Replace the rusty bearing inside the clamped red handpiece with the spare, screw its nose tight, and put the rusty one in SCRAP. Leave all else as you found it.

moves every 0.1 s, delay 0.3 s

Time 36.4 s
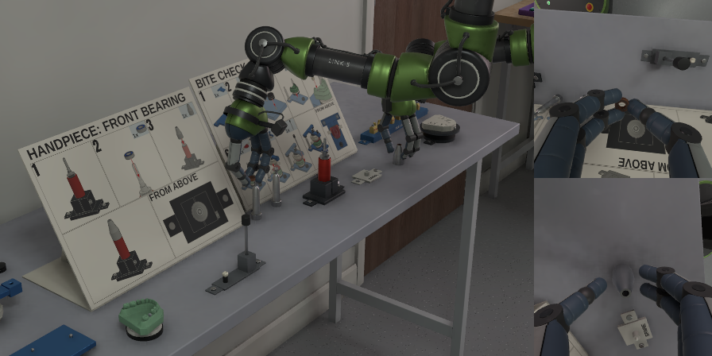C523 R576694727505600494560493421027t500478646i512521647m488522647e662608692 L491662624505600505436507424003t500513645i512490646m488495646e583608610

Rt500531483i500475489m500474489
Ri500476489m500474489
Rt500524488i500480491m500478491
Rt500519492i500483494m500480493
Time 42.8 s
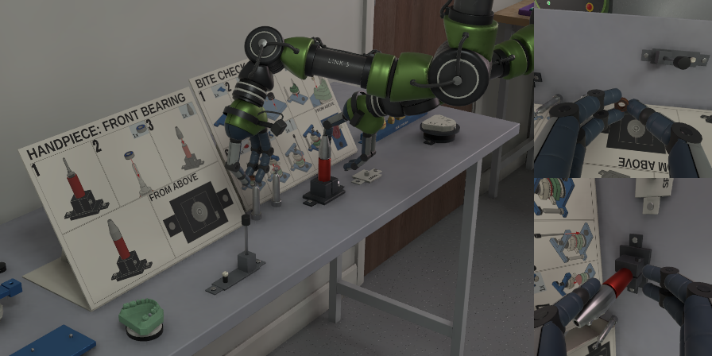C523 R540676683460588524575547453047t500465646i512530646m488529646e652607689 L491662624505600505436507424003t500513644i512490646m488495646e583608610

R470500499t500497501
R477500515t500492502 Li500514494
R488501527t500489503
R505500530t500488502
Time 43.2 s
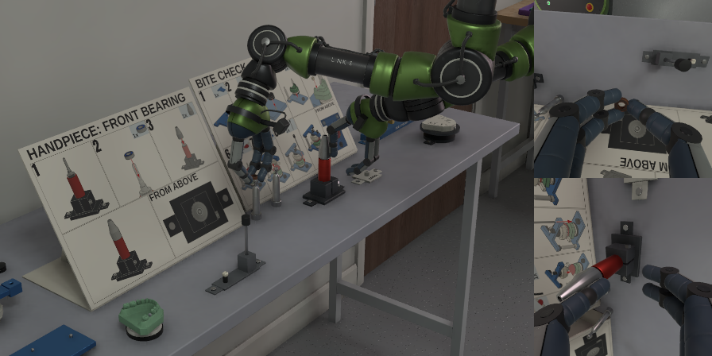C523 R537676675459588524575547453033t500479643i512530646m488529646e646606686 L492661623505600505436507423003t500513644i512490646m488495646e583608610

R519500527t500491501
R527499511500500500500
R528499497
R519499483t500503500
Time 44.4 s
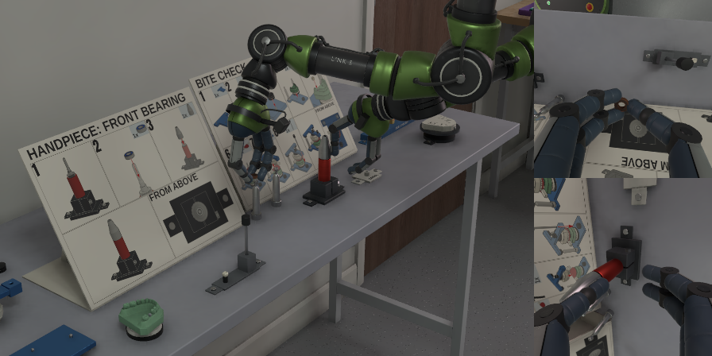C523 R537676676459588524574548453032t500481643i512530646m488529646e646606686 L492661624504600505436507423003t500513644i512490646m488495646e583608610

R518500528t500488502
R528500514
R529499498 L504498499500500501500
R520499483t500502499
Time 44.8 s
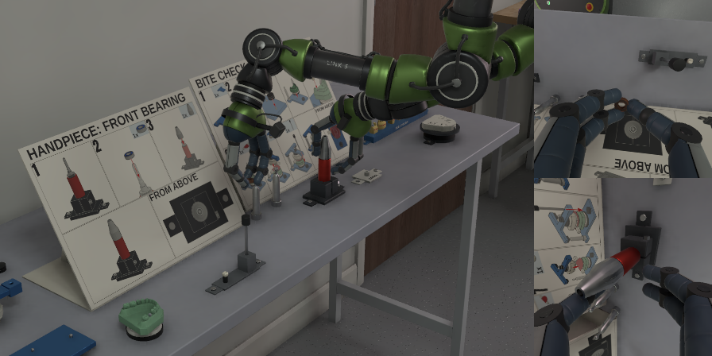C523 R532676681460588524576547454045t500467646i512530646m488529646e646607687 L490662623505600505436507423003t500513644i512490646m488495646e583608610

R508499475t500504499
R494499474t500506498
R481499476t500506499 L499500500
R471499482
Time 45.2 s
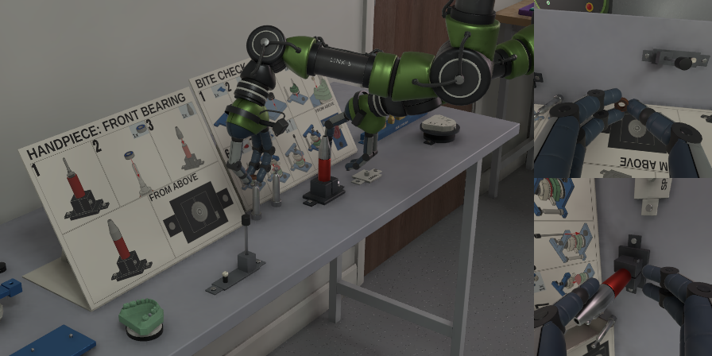C523 R540676682460588524575547454048t500464646i512530646m488529646e652607689 L492661624504600505436507424003t500513644i512490646m488495646e583608610

R467500497
R473500515t500492502
R480501528t500487503
R490501529t500486503
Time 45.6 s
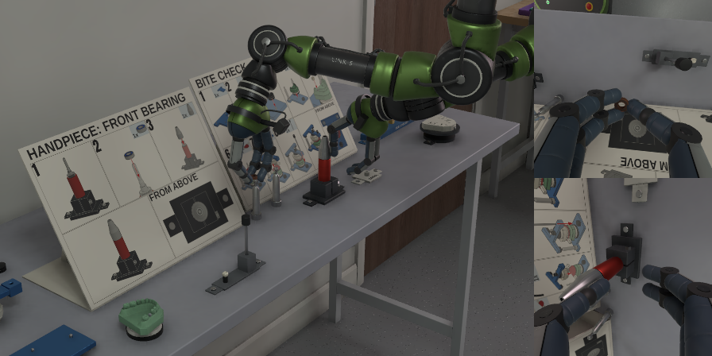C523 R537676676459588524575547453032t500480643i512530646m488529646e646606686 L492661624504600505436507423003t500513644i512490646m488495646e583608610

Rt500490502
R501499509t500498500
Rt500502500
hold
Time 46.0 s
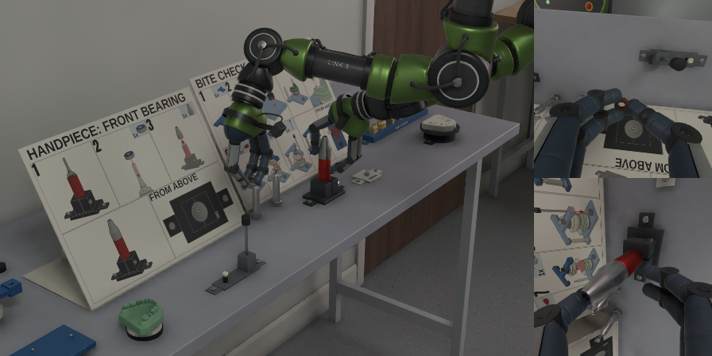C523 R530676682460589524576547454044t500468646i512530646m488529646e643606686 L491662623504600505436507424003t500513644i512490646m488495646e583608610

Rt500503500
hold
hold
R501500502
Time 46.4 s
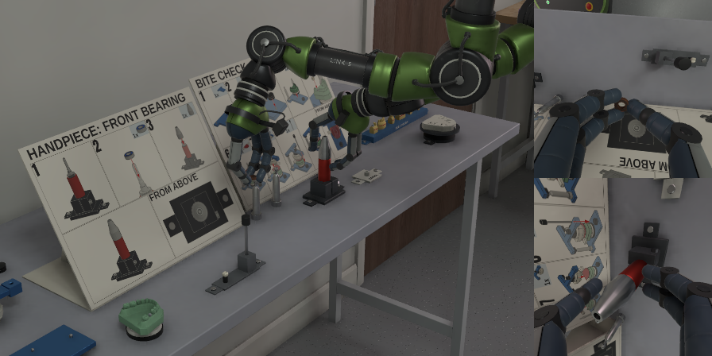C523 R530676683460588524575547454044t500469646i512530646m488529646e643606687 L492662624504600505436507424003t500513644i512490646m488495646e583608610

hold
hold
hold
hold
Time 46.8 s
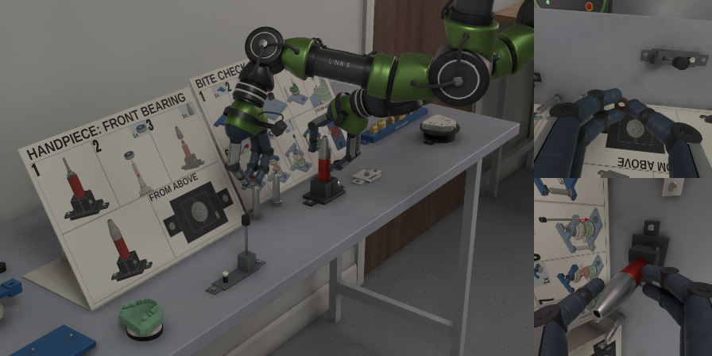C523 R530676683460588524576547454042t500470646i512530646m488529646e643606686 L491662624504600505436507424003t500513644i512490646m488495646e583608610

hold
hold
hold
R513499503
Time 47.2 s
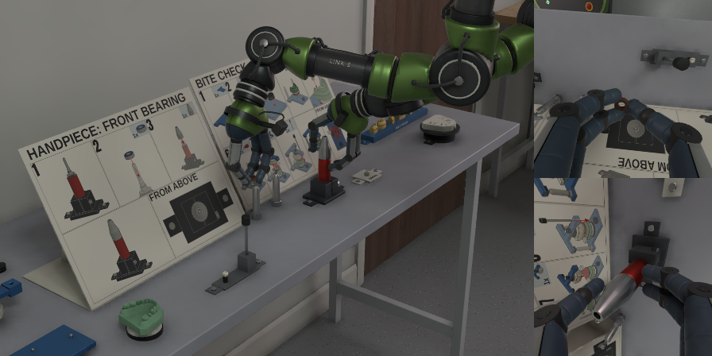C523 R530676683460588524576547454042t500470646i512530646m488529646e643606686 L491662624504600505436507424003t500513644i512490646m488495646e583608610

R524498504
R532499500
R531498493
R522499483
R511499475t500504499
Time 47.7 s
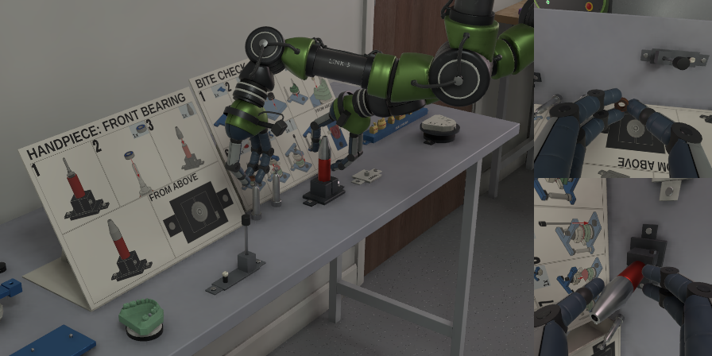C523 R533676684460588524576547454043t500470646i512530646m488529646e648607688 L491662624504600505436507424003t500513644i512490646m488495646e583608610

R496498473501500501500t500505499
R483498475
R472498483t500501500
R470500499t500496501
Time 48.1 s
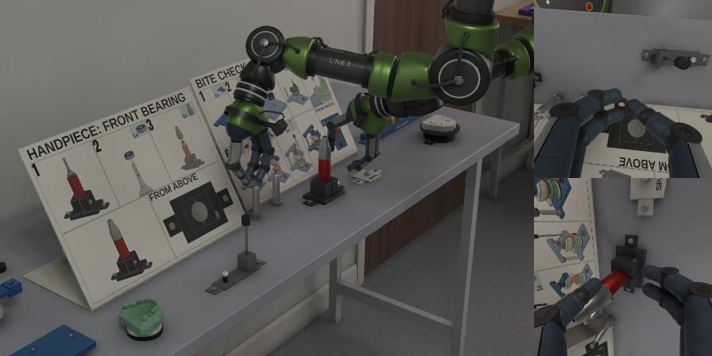C523 R541676681461588525575547453043t500469646i512530646m488529646e652607688 L492661624504600505436507424003t500513644i512490646m488495646e583608610

R477500514t500491502
R488500527t500487503
R504500534t500485503
R517500535499500498500t500488501
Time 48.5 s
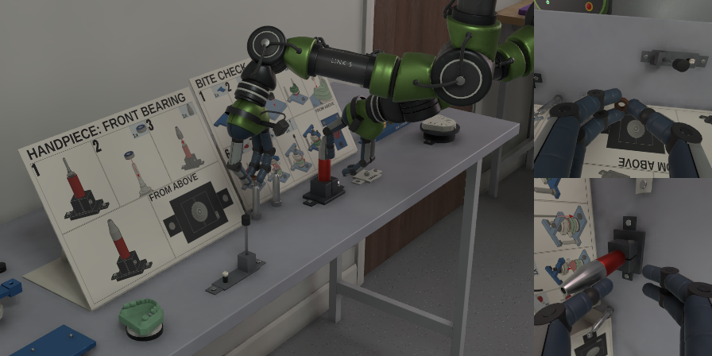C523 R534676675459588525575548454032t500481643i512530646m488529646e644606685 L491662623504600506436507423003t500513644i512490646m488495646e583608610

R515497523495498492500t500495500
R504494510492494483500t500501500
R491492500488491475500t500505500
R484492496486489470500t500504499i500497500m500498500 Lt500493498
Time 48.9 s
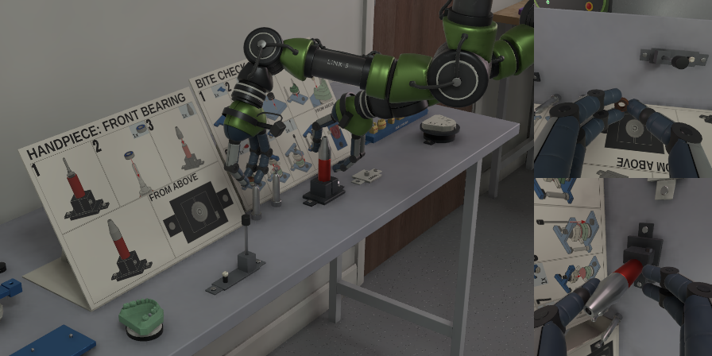C523 R534676685461589524576546454047t500465646i512530646m488529646e648607688 L491662624504600505436507424003t500513644i512490646m488495646e583608610

R482491495485488470500t500505499
R485492496486489473500t500504499m500497500
R490493497489491480500t500512497i500492498m500491498
R495494498492494487500t500506500i500494500m500494500 Lt500491496
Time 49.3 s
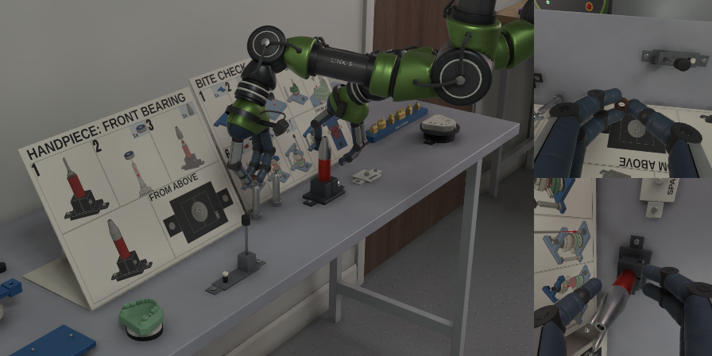C523 R533675686483598511588520456043t500468645i512528646m488529646e639605688 L491662624504600505436507424003t500513645i512490646m488495646e583608610

Rt500510501i500490501m500489501
R500497499498498497500t500508502i500492501m500492501
R501499499t500504499i500497499m500496499
Rt500510495i500494497m500491496
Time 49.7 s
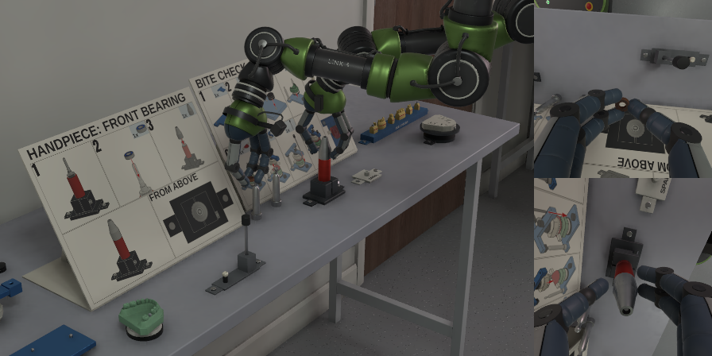C523 R530673684504600499593495464028t500477644i512522646m488522646e628602688 L491662624504600505436507424003t500513645i512490646m488495646e583608610

Rt500513493i500492496m500488495
R501499500500503500500t500513494
R502499500500515500500t500516494i500490497m500484494
R502498500500530500500m500483494
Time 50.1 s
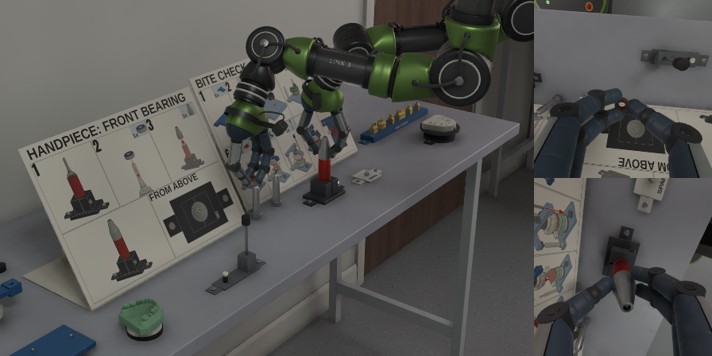C523 R530673684506600498594493465018t500482644i512515645m488519646e628602688 L491662624504600505436507424003t500513645i512490646m488495646e583608610

R503499500500548500500t500516494
R503499499500563500500t500519492i500490496m500481493
R503499499501573500500t500521490i500488495m500479492
R502499499501578500500t500522490
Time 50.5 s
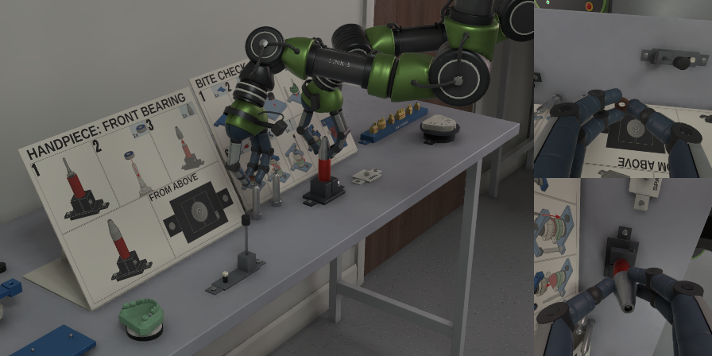C523 R530673684506600496586493450016t500483644i512512644m488519646e626601687 L491662624504600505436507424003t500513645i512490646m488495646e583608610

R502498499501579500500
R501498498501580500500
R501498498501580499500
R500498498501580499500
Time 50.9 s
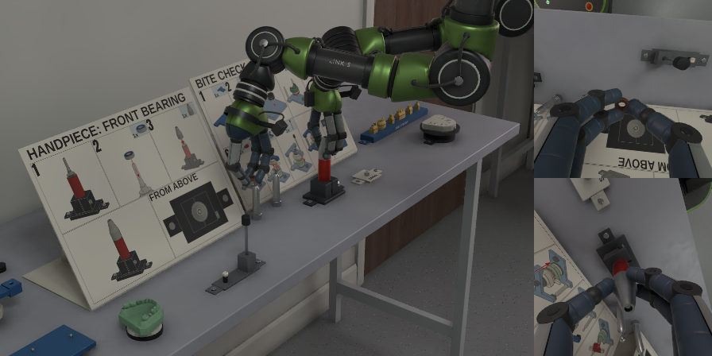C523 R530673684502600492528492404015t500483643i512512644m488518646e616596685 L491662624504600505436507424003t500513645i512490646m488495646e583608610

R500498499501579499500
R499498499501579499500
R499498499501580499500
R499498500500580499500
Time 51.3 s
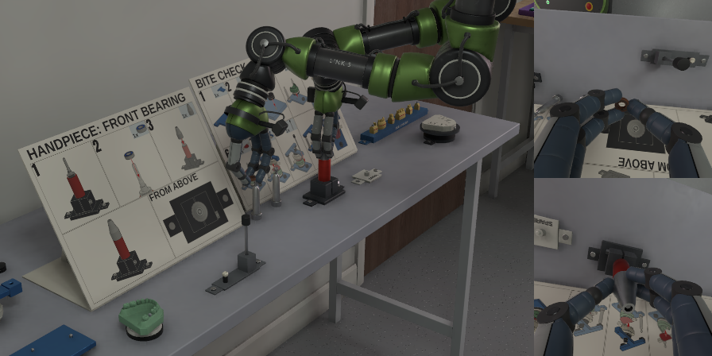C523 R531673683496600493447492416015t500483643i512512644m488518646e604588684 L491662624504600505436507424003t500513645i512490646m488495646e583608610

R498498500499580499500
R498498501499580499500
R498498502499581499500
R498498504499581499500i500495498m500478491
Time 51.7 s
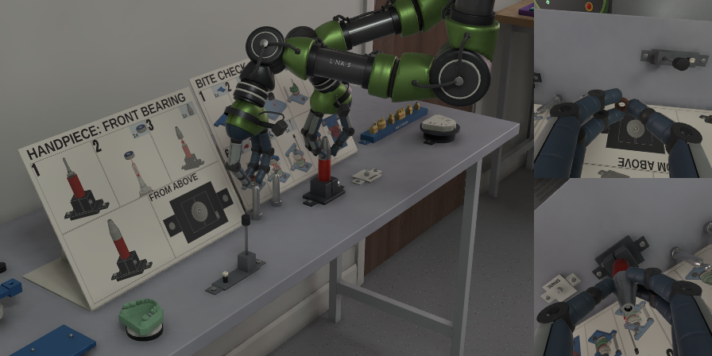C523 R530673682492600499402492483014t500483643i512511644m488518646e597583687 L491662623504600505436507424003t500513645i512490646m488495646e583608610

R500498506499581500500i500499500m500476490
R501498506499579500500i500504502m500476489
R501498506499571500500
R504499505498560500500i500498498m500479491
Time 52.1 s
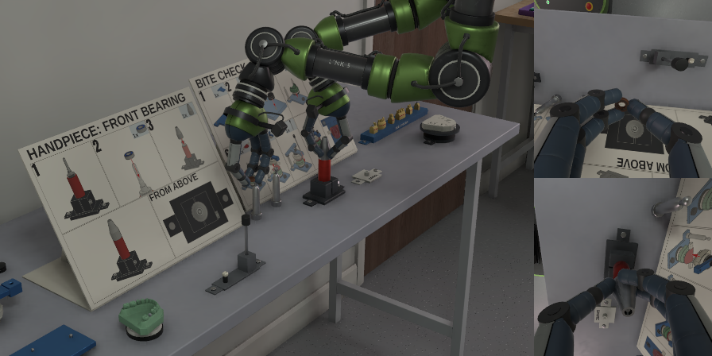C523 R529673681494600505422492562009t500484643i512502640m488519647e601587692 L491662623504600505436507423003t500513645i512490646m488495646e583608610

R504499504499541500500
Ri500500499m500478491
Ri500502501
hold
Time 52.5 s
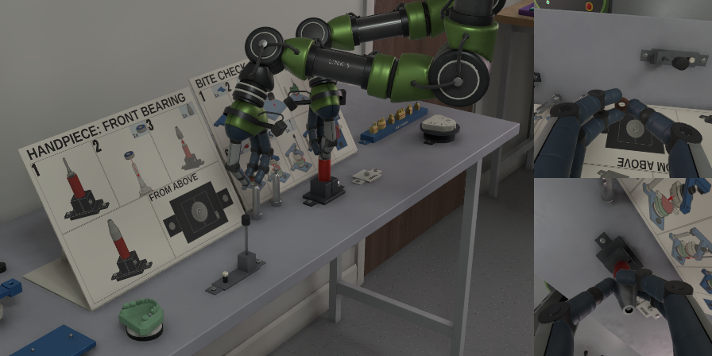C523 R528673682499600507483493598008t500485643i512501640m488520647e610593694 L491662623504600505436507424003t500513645i512490646m488495646e583608610

hold
hold
Rt500515493m500482493 L499489501500499500500
R506499503t500505498i500501500m500494498 L495476501499497500500
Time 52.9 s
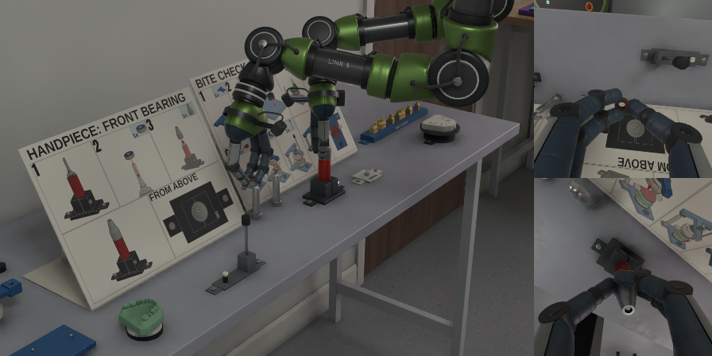C523 R528673682499600507496493600008t500485643i512500639m488520647e612594694 L491662624504600505436507424003t500513645i512490646m488495646e584608610

R506493503t500499500m500501500 L489454501499495501500
R506485503t500498500i500502500m500502500 L484436500498492501500
R507471502t500498500i500505501m500503500 L481422500498491501500
R509459502499501500500t500502499i500502501m500501500 L478417500498489501500
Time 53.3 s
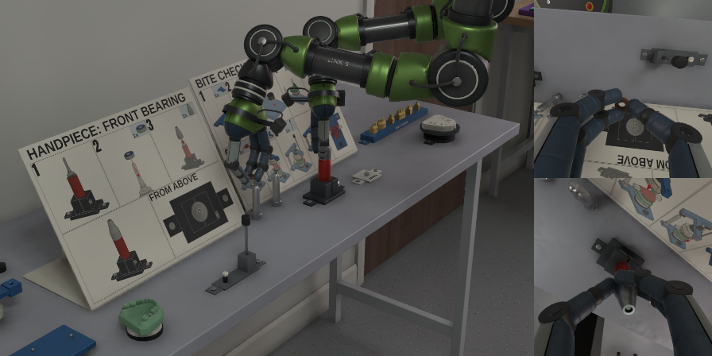C523 R528673683499600507496493600009t500484643i512500639m488521647e612594694 L490658624504600505437507422003t500513645i512490646m488495646e581607610

R518454502498500500500t500497500i500508502m500505500 L471422500497487501500
R530455502497500500500t500486501i500524505m500512499 L465432500497484502500
R546463503496500499500t500476502i500533507m500519500 L464452500497483502500
R557471504495500499500t500470502i500538506m500524500 L468469500497485501500
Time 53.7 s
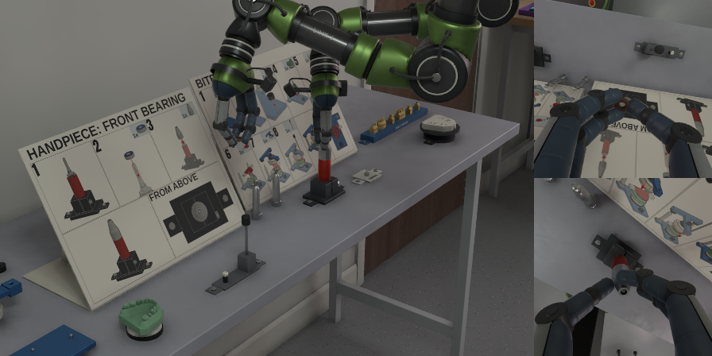C523 R530664683499600507497493600013t500482643i512502639m488523647e616597694 L484635624502600503445504417003t500513645i512490646m488495646e569605614

R555479504t500470501i500537503m500527500 L479484500498490501500
R545485504496500500500t500473500i500534500m500527499
R529491502t500476500i500529500m500522500
Rm500515499 L500498500
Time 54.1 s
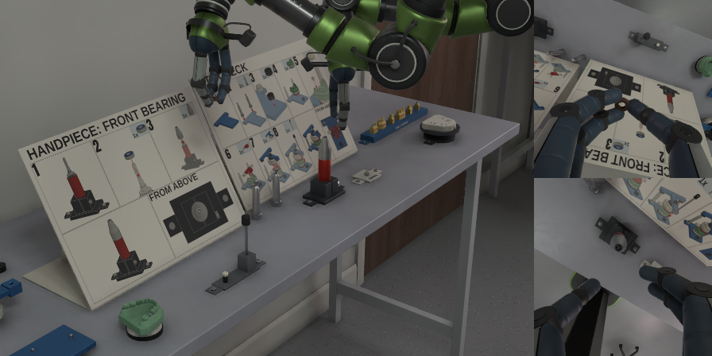C523 R542653684500600502497498600068t500456646i512537647m488544648e631603694 L472621624500600501460501408003t500513645i512490646m488495646e554601618

Rt500490499i500511499m500510499
R502500500500500499500
hold
Rt500499500
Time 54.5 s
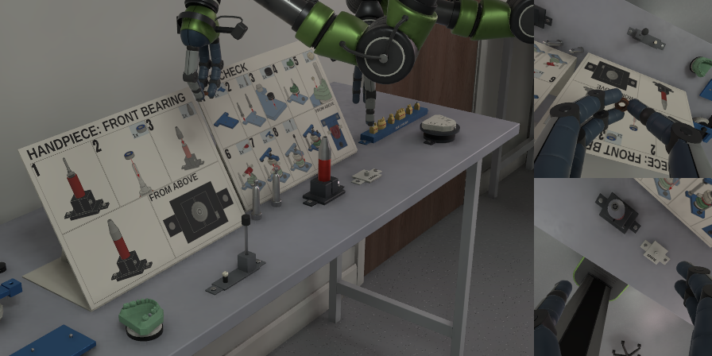C523 R551650685499600500497500600126t500428646i512571647m488570647e637605694 L471620623500600500462500407003t500513645i512490646m488495646e553600618

hold
hold
R503499500 L503499501
R503499500 L503499501
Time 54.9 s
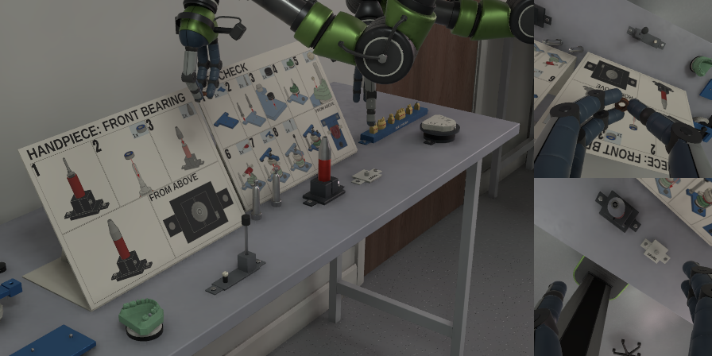C523 R551650685500600500497500600126t500425645i512574647m488575646e637605694 L470620624500600500462500407003t500513645i512490646m488495646e553600618

hold
hold
R502499500
hold
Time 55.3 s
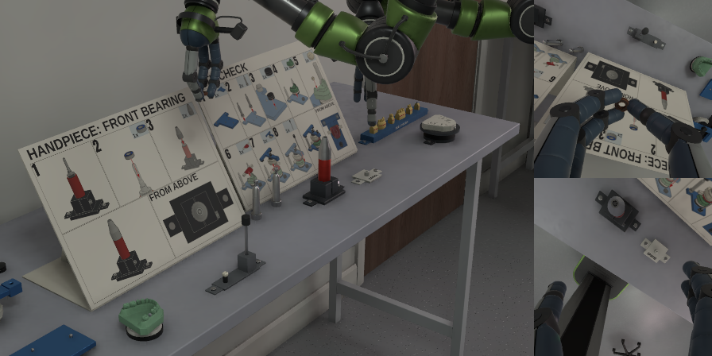C523 R552650685500600500497500600126t500425645i512574647m488575646e637605694 L471620624500600500462500407003t500513645i512490646m488495646e553600619

hold
B502503497
B507511487
B514522473
B521533460
B528542449
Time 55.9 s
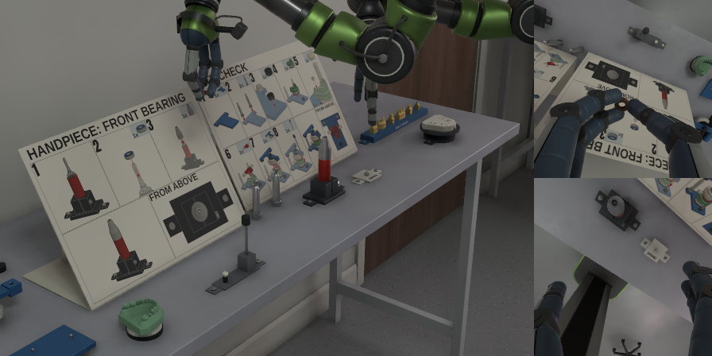C523 R552650685500600500498500600126t500425645i512574647m488575646e636605694 L470619626500600500461500408003t500513645i512490646m488495646e551600619

B533549441
B536553436
B537554435
B536551437
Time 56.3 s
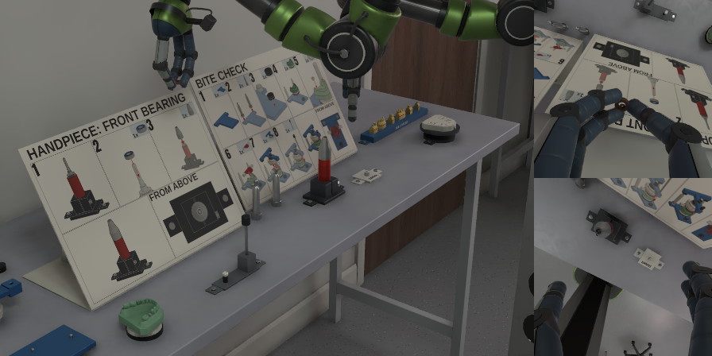C523 R540650692500600500512500599126t500425645i512574647m488575646e625605689 L450619644500600500449500414003t500513645i512490646m488495646e530600627

B532546443
B526538452
B519529464
B512518477
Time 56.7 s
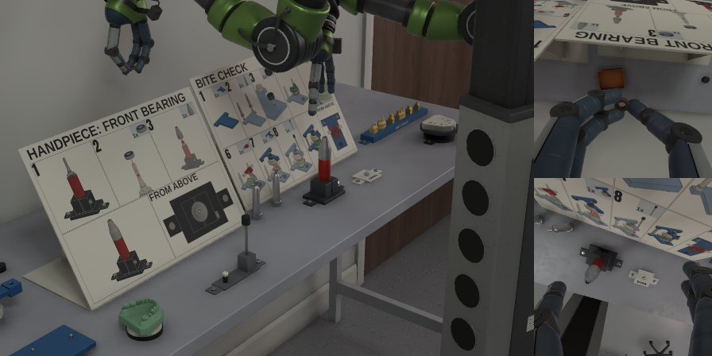C523 R525650703500600500530500596126t500425645i512574647m488575646e609605685 L428620672500600500434500425003t500513645i512490646m488495646e505600641

hold
hold
hold
hold
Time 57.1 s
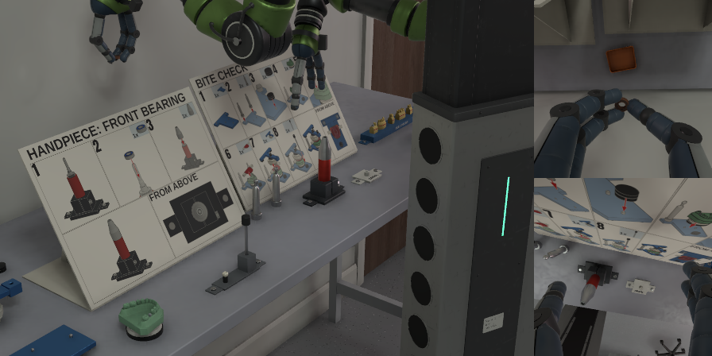C523 R521650709500600499537500593126t500425645i512574647m488575646e604605684 L422620686500600500429500430003t500513645i512490646m488495646e497600648

hold
hold
hold
hold
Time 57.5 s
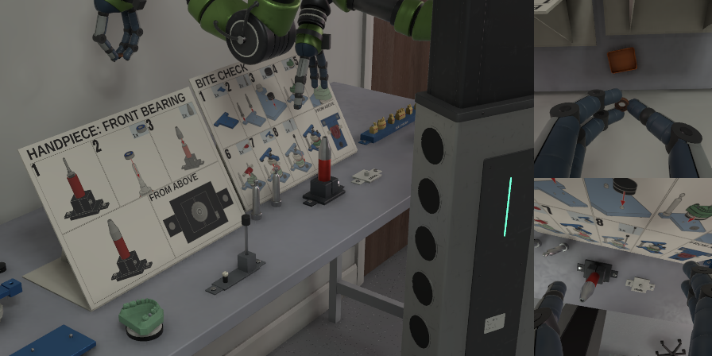C523 R522650709500600500536500593126t500425645i512574647m488575646e603605684 L424619685500600500429500430003t500513645i512490646m488495646e497600648

hold
hold
hold
hold
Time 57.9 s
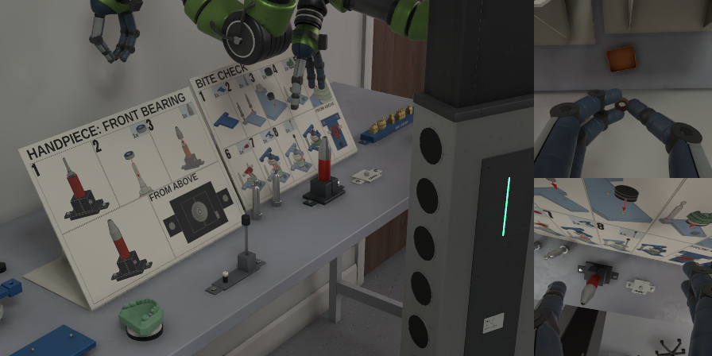C523 R521650709500600500536500593126t500425645i512574647m488575646e603605684 L422620685500600500429500430003t500513645i512490646m488495646e496600648

hold
L501509499500497500500
L502520499500493500500
L504538498500488500500
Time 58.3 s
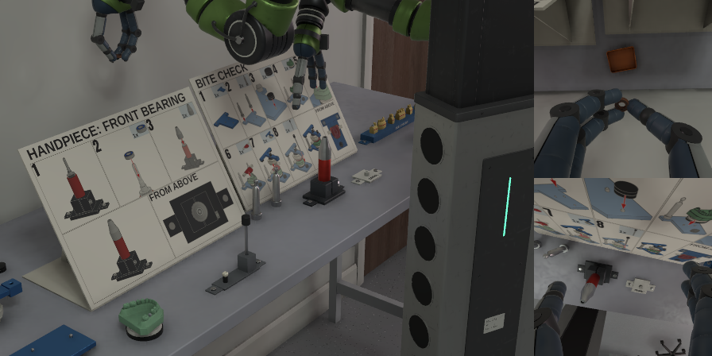C523 R521650709500600500536500593126t500425645i512574647m488575646e603605684 L423620685500600500429500430003t500513645i512490646m488495646e496600648

L504552499501483500500
L505564498501480500500
L504569498501478500500
L504571498501477500500
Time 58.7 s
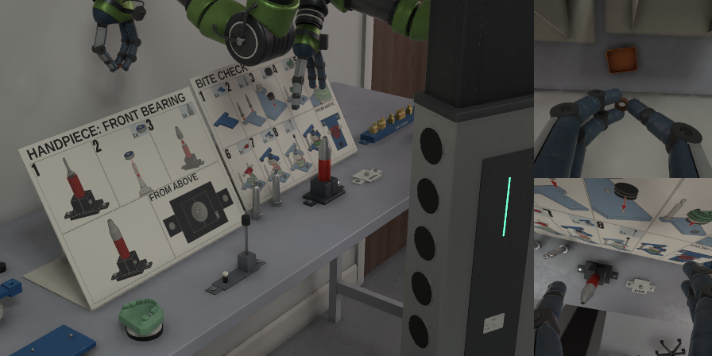C523 R521650709500600500536500593126t500425645i512574647m488575646e603605684 L423629685500600500436500423003t500513645i512490646m488495646e498601647

L504572498501477500500
L505572498501476500500
L504572498501476500500
L504571498501477500500
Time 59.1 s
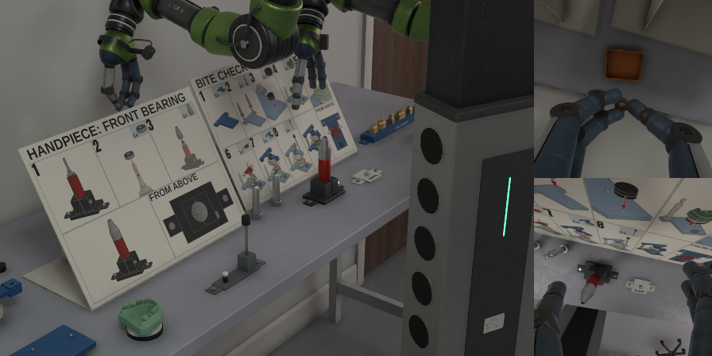C523 R521650709500600500536500593126t500425645i512574647m488575646e603605684 L424651685500600501457501410003t500513645i512490646m488495646e499601646

L504570498501477500500
L504564498501479500500
L504557499501482500500
L504546499501486500500
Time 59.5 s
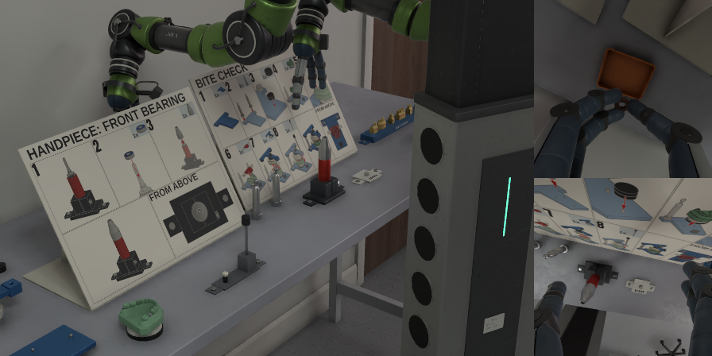C523 R521650709500600500536500593126t500425645i512574647m488575646e603605684 L424674684501600502480502402003t500513645i512490646m488495646e494599648

L504535499501489500500
L503524498
L503516498501495500500t500494498i500510496
Lt500498499i500504499
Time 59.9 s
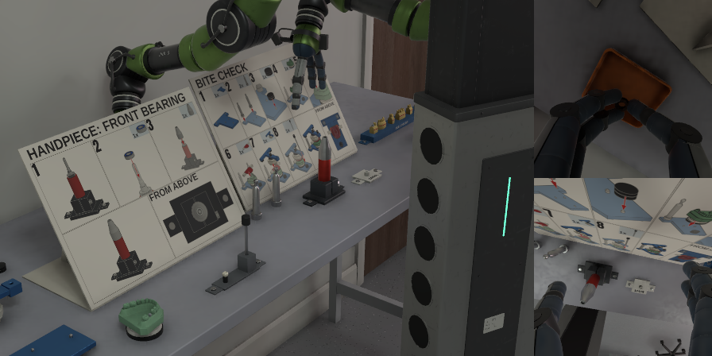C523 R521650709500600500536500593126t500425645i512574647m488575646e603605684 L425690684500600503498503400003t500513645i512490646m488495646e487595653

Lt500501500i500499500m500499500
Lt500502500i500498500m500497500
Lt500503500i500497499m500496500
L501499500t500503500i500497499m500495500
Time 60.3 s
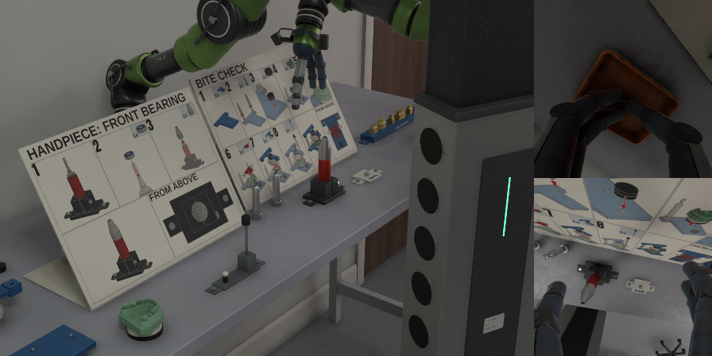C523 R521650709500600500536500593126t500425645i512574647m488575646e603605684 L425695684500600503502503400005t500514645i512489647m488495646e484592655

hold
Li500498500m500493500
L501498500t500499500
L501493500500501500500t500500501i500499501m500495501
